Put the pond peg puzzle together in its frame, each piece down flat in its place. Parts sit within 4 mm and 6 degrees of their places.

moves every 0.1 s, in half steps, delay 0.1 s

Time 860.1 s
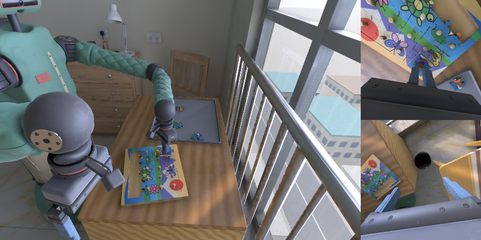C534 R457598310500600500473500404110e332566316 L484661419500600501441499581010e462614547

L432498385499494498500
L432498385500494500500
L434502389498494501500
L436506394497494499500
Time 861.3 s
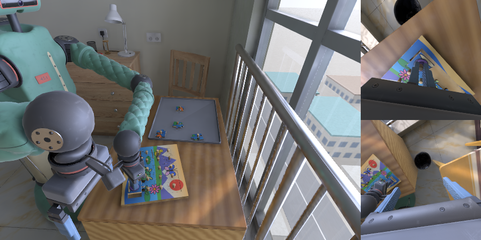C534 R457598311500600500473500404110e332566316 L459664375500600500434500575010e448614502

hold
hold
L500496504
hold
hold
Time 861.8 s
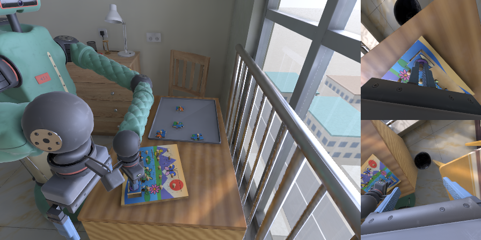C534 R457598310500600500473500404110e332566316 L458664375500600500434500575010e448614502

hold
L497502503
L495512504
L495518504500502500500
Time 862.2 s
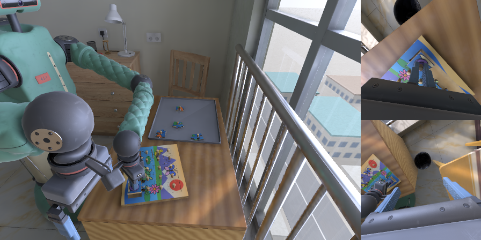C534 R457598310500600500473500404110e332566316 L458665375500600500434500575010e448614502

L494518502
L496512501
L499506503
hold
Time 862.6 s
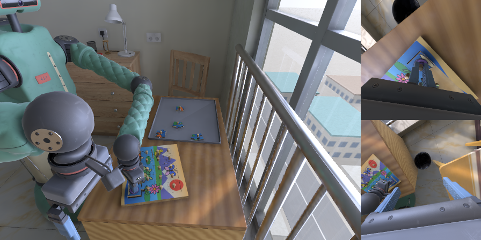C534 R457598310500600500473500404110e332566316 L458669375500600500434500575010e448616502

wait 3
L499498503
L501502502
L501506502
L498508501
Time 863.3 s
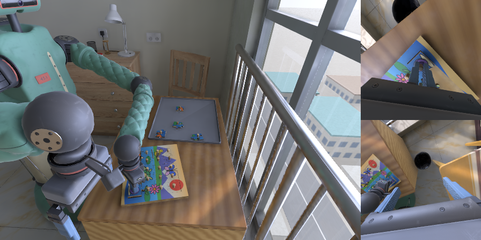C534 R457598310500600500473500404110e332566316 L458669375500600500434500575010e448617502

L498510501
L499508503
hold
hold
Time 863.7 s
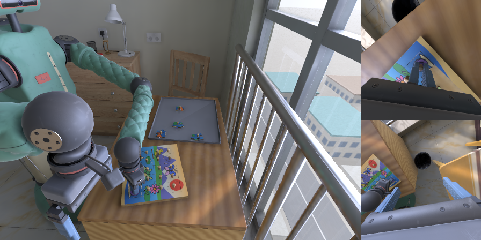C534 R457598310500600500473500404110e332566316 L458671375500600500434500575011e447618502

hold
L499498503499500498515
hold
hold
